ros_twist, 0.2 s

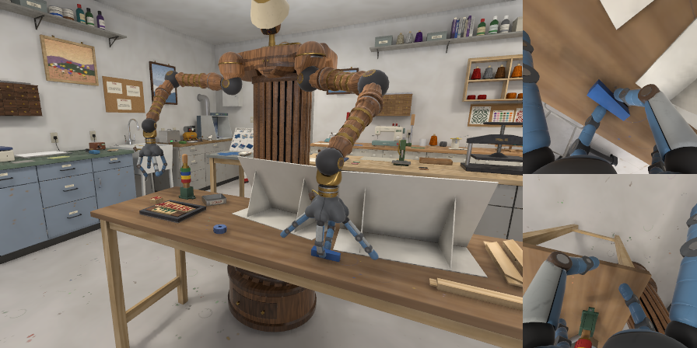R 392 -610 907, 0 1 -100, -86 51 0, 58, tips 0 -39 179, 147 0 157, 0 39 179, -146 0 157. L 694 514 827, -1 0 -100, -100 4 1, 28, tips 0 24 179, 146 0 158, 0 -24 179, -146 0 158. Base. Camera 1493 707 1236, -87 -46 -20, -47 88 0

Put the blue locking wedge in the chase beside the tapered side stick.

right_twist: {linear: {x: 0.000, y: 0.000, z: 0.000}, angular: {x: 0.00, y: 0.00, z: 0.00}}
right_gripper: {position: 0.058}
right_thumb: {thumb_x: 0.000, thumb_y: 0.000, thumb_z: 0.000}
right_index: {index_x: 0.000, index_y: 0.000, index_z: 0.000}
right_middle: {middle_x: 0.000, middle_y: 0.000, middle_z: 0.000}
right_ring: {ring_x: 0.000, ring_y: 0.000, ring_z: 0.000}
left_twist: {linear: {x: 0.000, y: 0.000, z: 0.000}, angular: {x: 0.00, y: 0.00, z: 0.00}}
left_gripper: {position: 0.020}
left_thumb: {thumb_x: 0.000, thumb_y: -0.012, thumb_z: 0.000}
left_index: {index_x: 0.000, index_y: 0.000, index_z: 0.000}
left_middle: {middle_x: 0.000, middle_y: -0.009, middle_z: 0.002}
left_ring: {ring_x: 0.000, ring_y: 0.000, ring_z: 0.000}
cmd_vel: {linear: {x: 0.000, y: 0.000}, angular: {z: 0.00}}
